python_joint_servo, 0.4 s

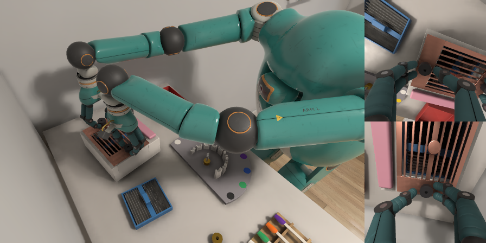R joints 93 33 -42 45 62 -100 -12, 662 -193 100, 0 0 -100, 80 60 0, 32, tips 0 -25 145, 12 24 147, -12 24 146. L joints 102 11 -52 44 -114 98 1, 594 -48 101, -1 0 -100, 67 -75 0, 31, tips 0 25 145, 12 -24 147, -12 -24 147. Torso joints 428. Base. Camera 589 418 629, -24 -68 -69, -95 32 2
right.servo_j([1.626, 0.583, -0.725, 0.788, 1.078, -1.746, -0.216])
right.gripper.move(0.032)
right.move_thumb(0.000, -0.025, 0.145)
right.move_index(0.012, 0.024, 0.147)
right.move_middle(-0.012, 0.024, 0.146)
left.servo_j([1.781, 0.200, -0.900, 0.761, -1.987, 1.709, 0.015])
left.gripper.move(0.031)
left.move_thumb(0.000, 0.025, 0.145)
left.move_index(0.012, -0.024, 0.147)
left.move_middle(-0.012, -0.024, 0.147)
torso.move(0.428)
base.move(0.000, 0.000, 0.000)

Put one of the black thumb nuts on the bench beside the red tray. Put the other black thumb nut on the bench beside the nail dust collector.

right.servo_j([1.608, 0.565, -0.658, 0.790, 1.016, -1.769, 0.670])
right.gripper.move(0.031)
right.move_index(0.012, 0.024, 0.146)
left.servo_j([1.798, 0.225, -0.980, 0.785, -1.908, 1.675, -0.859])
left.move_middle(-0.012, -0.024, 0.146)
